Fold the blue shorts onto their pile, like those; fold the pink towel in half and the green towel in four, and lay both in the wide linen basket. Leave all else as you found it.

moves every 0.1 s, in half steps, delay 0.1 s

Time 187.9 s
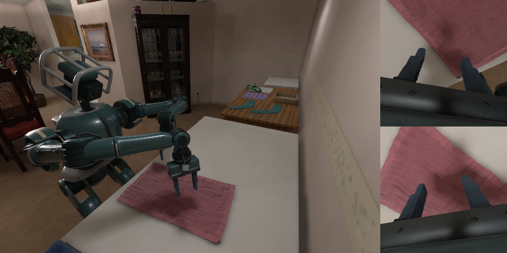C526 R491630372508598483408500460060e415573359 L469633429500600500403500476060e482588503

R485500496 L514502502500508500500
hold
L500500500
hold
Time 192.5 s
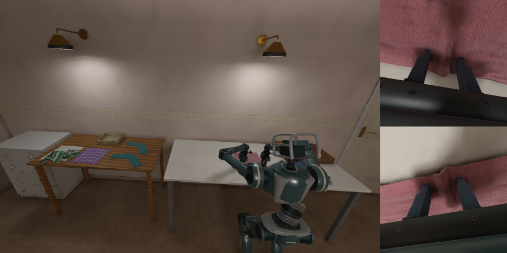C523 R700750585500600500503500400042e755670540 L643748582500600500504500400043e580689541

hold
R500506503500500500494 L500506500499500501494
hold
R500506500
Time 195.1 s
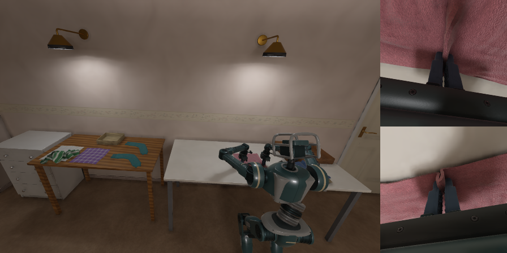C523 R700749585500600500504500400006e755670540 L643748582500600500504500400005e580690541

hold
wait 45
R503498500 L500500500
R501488499 L500490500
R500478500 L500480500
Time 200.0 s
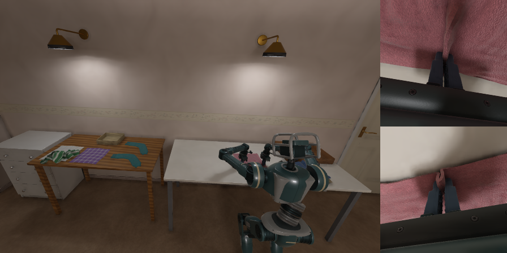C523 R700749585500600500504500400006e756670540 L643748582500600500503500400005e580689541

R500470500 L499472499
R500464500 L500468500
R500462500 L500466500
R500456500 L500462500
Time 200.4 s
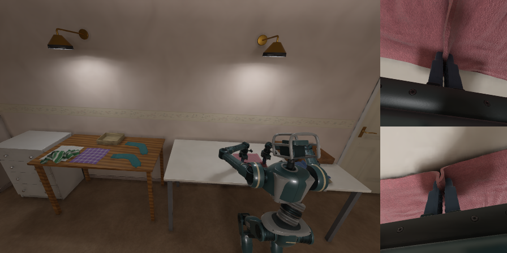C523 R700742585500600500504500400006e756667539 L643742582500600500504500400005e579687541

R501454499 L501458501
R501452499501502499500 L500452503501500501500
R501450499503502500500 L500450503503502500500
R501446499503502500500 L500446503503502500500
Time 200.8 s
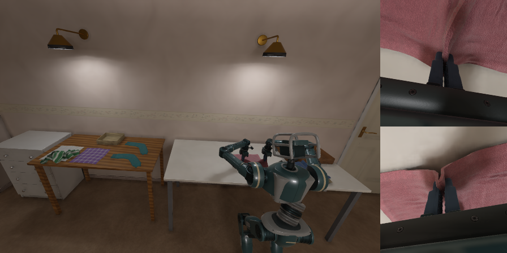C523 R700734585500600501503501400006e757663537 L643734583500600500503500400005e580684542

R501444499503502500500 L500444500503500500500
R501442499503502500500 L501442501504500501500
R503440500503502500500e502468486 L500440503504502501500e504466498
R503440500503502500500e499468486 L502438504503502500500e505464497
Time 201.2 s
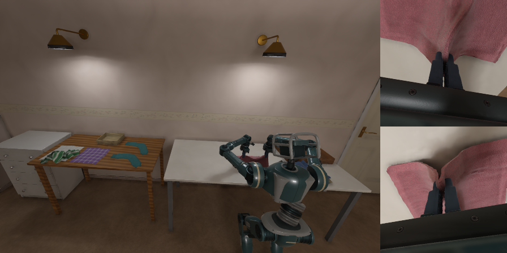C523 R701720584500600503502503400006e758656534 L643721583500600504502504400005e580677541

R503440500503502500500e499470486 L500438503503502500500
R504440498506502500490 L502438504506502500500
R504438498507502501500 L502438504508502500500
R506440500507502501500 L503440505508502500500
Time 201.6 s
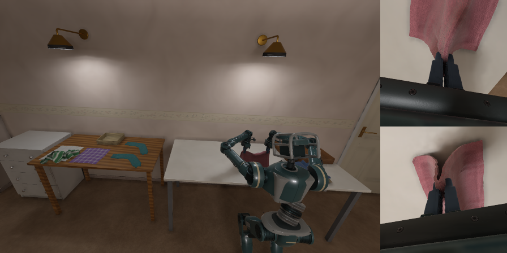C523 R701709584500600506501506400005e758651532 L643709584500600506501506400005e581672541

R506440502507502498500 L505442507507502501500
R506442502507502498500 L507442507507502501500e511462494
R506442502508502500500 L506442505508504500500e509452490
R507444501507502501500 L506442508508504500500e511454488
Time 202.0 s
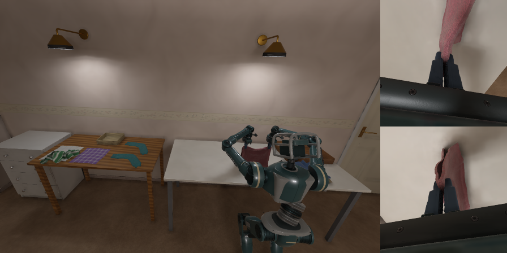C523 R703695585501599512499512401005e758645528 L644695585500599512500512401005e584662540

R507446504507502501500 L506446508508502500500e514468494
R507450504508504500500 L506450508508502500500e514474496
R507452504508502500500 L506454508508502500500e512470492
R507454504508502500500 L508456509510502501500e513460488
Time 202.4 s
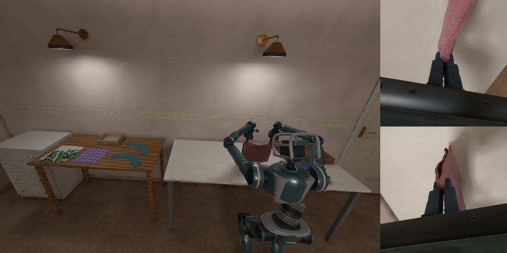C523 R704684585501599517497517401005e758641525 L645684587501599517498517401005e587656538

R506460505508502500500 L508458509510500501500
R507462507511502499500 L506460508510500501500
R507464507508502500500 L506464508508502500500
R507468507508500500500 L508468509508502500500
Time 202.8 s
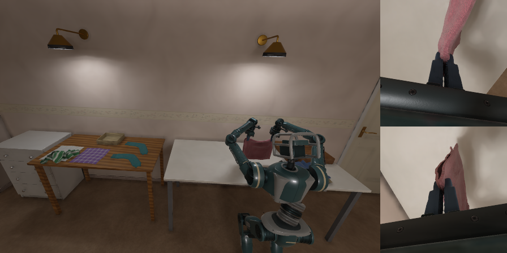C523 R706675586501597523497523403005e758639523 L647675588500597523497523403005e590650537

R506472505508500500500 L506472508508500500500
R506476505 L506476508508500500500
R506478505506502500500 L506478505506502500500
R503482505 L505482507506502500500
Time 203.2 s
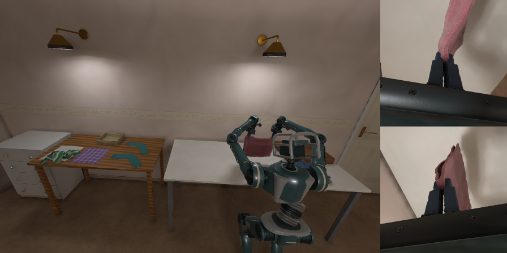C523 R707670587501596527496527404005e758637522 L648670590501596527497527404005e591648536

R503484505506500500500 L503486505
R501492501503500500500 L503492503
R500498500
R500500500
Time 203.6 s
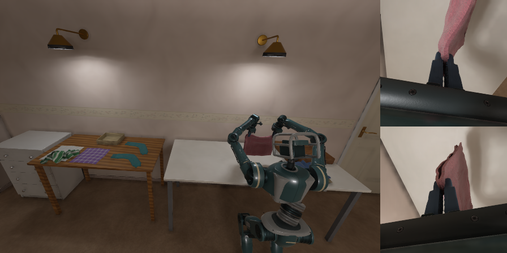C523 R708667588502596529496529405005e757636521 L649667591501596529496529404005e593647536

hold
hold
hold
B500497500
